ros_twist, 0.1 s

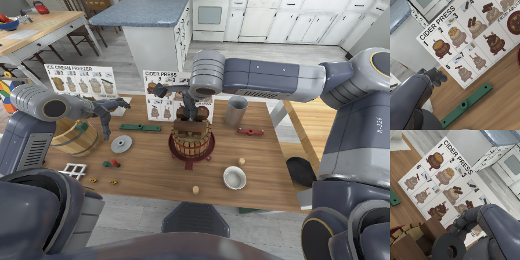R 451 56 315, 1 -1 -100, 94 35 0, 51, tips 15 13 124, 24 78 125, 6 79 125, -10 43 56, -22 41 51. L 402 336 263, 0 0 -100, -100 9 0, 96, tips 15 34 109, 21 -126 109, 4 -128 111, -13 -128 107, -30 -122 87. Base. Head 5 54. Camera 106 8 670, 58 5 -81, 9 -100 0

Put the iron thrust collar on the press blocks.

right_twist: {linear: {x: 0.005, y: 0.003, z: -0.051}, angular: {x: 0.00, y: 0.00, z: 0.00}}
right_gripper: {position: 0.036}
right_thumb: {thumb_x: 0.000, thumb_y: 0.000, thumb_z: 0.000}
right_index: {index_x: 0.000, index_y: 0.000, index_z: 0.000}
right_middle: {middle_x: 0.000, middle_y: 0.000, middle_z: 0.000}
right_ring: {ring_x: 0.000, ring_y: 0.000, ring_z: 0.000}
right_little: {little_x: 0.000, little_y: 0.000, little_z: 0.000}
left_twist: {linear: {x: 0.000, y: 0.000, z: 0.000}, angular: {x: 0.00, y: 0.00, z: 0.00}}
left_gripper: {position: 0.096}
left_thumb: {thumb_x: 0.000, thumb_y: 0.000, thumb_z: 0.000}
left_index: {index_x: 0.000, index_y: 0.000, index_z: 0.000}
left_middle: {middle_x: 0.000, middle_y: 0.000, middle_z: 0.000}
left_ring: {ring_x: 0.000, ring_y: 0.000, ring_z: 0.000}
left_little: {little_x: 0.000, little_y: 0.000, little_z: 0.000}
cmd_vel: {linear: {x: 0.000, y: 0.000}, angular: {z: 0.00}}
head: {pan: 0.00, tilt: 0.00}
